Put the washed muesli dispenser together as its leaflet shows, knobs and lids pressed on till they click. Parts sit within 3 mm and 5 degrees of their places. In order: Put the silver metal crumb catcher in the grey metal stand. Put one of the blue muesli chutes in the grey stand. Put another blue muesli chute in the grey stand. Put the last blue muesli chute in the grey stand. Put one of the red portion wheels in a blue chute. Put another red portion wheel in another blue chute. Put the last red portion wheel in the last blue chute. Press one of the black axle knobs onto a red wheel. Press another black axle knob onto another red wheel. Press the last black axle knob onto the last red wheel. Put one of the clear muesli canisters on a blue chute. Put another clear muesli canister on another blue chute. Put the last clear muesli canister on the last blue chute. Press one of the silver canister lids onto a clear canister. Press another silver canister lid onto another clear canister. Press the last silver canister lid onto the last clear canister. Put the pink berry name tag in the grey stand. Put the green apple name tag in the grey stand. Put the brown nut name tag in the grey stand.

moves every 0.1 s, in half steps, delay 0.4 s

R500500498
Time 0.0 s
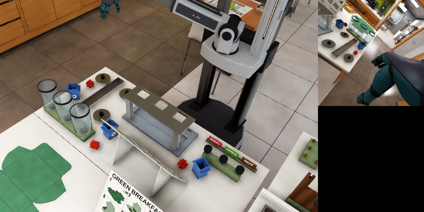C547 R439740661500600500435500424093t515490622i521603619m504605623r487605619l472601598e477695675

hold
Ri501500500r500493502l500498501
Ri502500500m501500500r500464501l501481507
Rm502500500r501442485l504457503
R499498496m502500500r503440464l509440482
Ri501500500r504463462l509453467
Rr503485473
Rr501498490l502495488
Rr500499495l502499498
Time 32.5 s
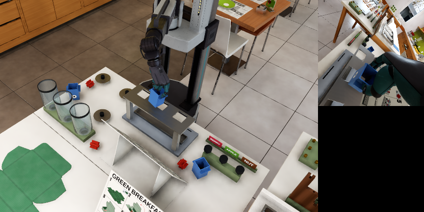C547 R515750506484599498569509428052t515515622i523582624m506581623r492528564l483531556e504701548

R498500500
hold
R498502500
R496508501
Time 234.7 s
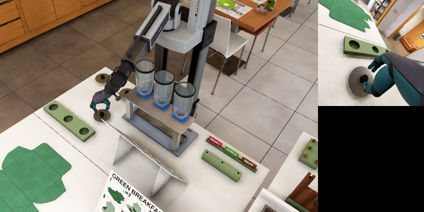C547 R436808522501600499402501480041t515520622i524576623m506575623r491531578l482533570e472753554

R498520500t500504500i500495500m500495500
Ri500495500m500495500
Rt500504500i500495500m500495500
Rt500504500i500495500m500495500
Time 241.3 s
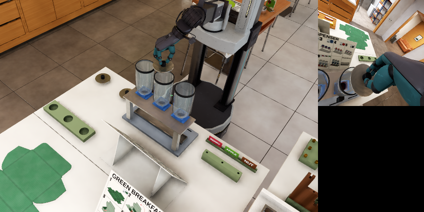C547 R515710513500600499402500481016t516531622i524562623m506561623r492529564l483531556e550669544

R498504498500494500500
R499508494500486500500
R502514489500476500500
R504518485500470500500
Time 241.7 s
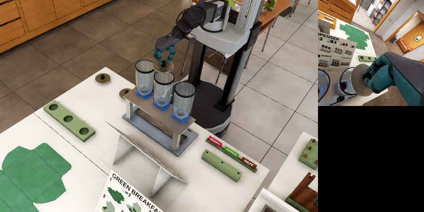C547 R516710513500600499402500480016t516531622i524562623m505561623r492529564l483531556e551669544

R503522483500468500500
R504524485500468500500
R502528489500476500500
R501528494500484500500
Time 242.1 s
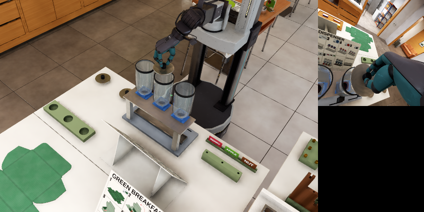C547 R516712512500600499404500471016t516531622i524562623m505561623r492529564l483531556e550671545

R497518496
R498506500
hold
hold
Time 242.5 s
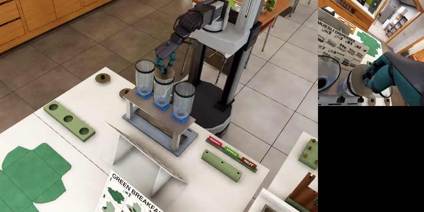C547 R517718508500600500413500450016t516531622i524562623m505561623r492529564l483531556e549676547

hold
Rt500515495i498491498m501494498
hold
hold
hold
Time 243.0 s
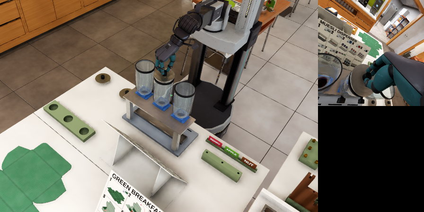C547 R518720508500600500414500449016t516531622i524562623m505561623r492529564l483531556e549678547

R501498504498500502500
R503498504497498505500
R503506504497498505500
R498514502
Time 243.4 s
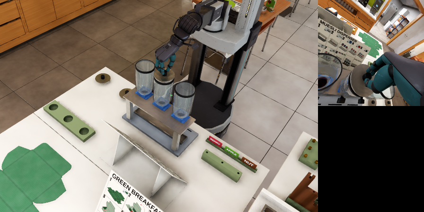C547 R518720508500600500414500449016t515531622i523561623m506561623r492529564l483531556e549678547

R496516501
R496514501
R498508500
hold
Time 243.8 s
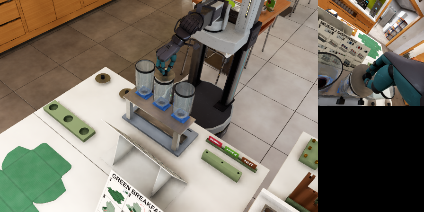C547 R518720509497600498415497448016t515531622i523561623m506561623r492529564l483531556e550679549

hold
Rt501508498i499496499m500497499r500500499
R498502500t501500500i500501500m500499500r500500499l499500500
Rt500499500m500501500r499500500l500500499
Rr499500500l501500500
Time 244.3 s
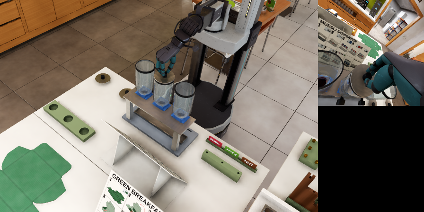C547 R518722508497600498415496448017t515530622i523562623m506561623r492529564l483531556e550681549

Rt500499500i500501500m500501500r501500500l501500500
Rm500502500r501500500
R498498500t500495500i500506500m500506500r500500501l500500501
R498494500t500492500i500514500m500511499r499501505l500500506
R498484500t500491500i500510500m500511499r499501506l499500510
R498476502t500495500m500506500l499501510
R498472502t500499500m500502500r500501503l499501505
R496474501i500499500r500501503
